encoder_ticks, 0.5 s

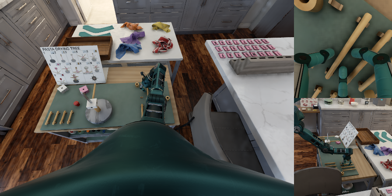R joints 11 44 47 39 -99 81, 591 -33 35, 0 0 -100, 2 -100 0, 41, tips 0 -29 152, 25 14 153, -25 14 152. Torso joints 615. Base. Head -2 60. Camera 97 -2 764, 50 -2 -86, -4 -100 0
2176,2544,2585,2493,926,2972,41,0,-29,152,25,14,153,-25,14,152,615,0,0,2048,2024,2728

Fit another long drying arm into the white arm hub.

2177,2545,2583,2493,928,2969,17,0,-17,152,15,9,152,-15,9,153,615,0,0,2048,2024,2728
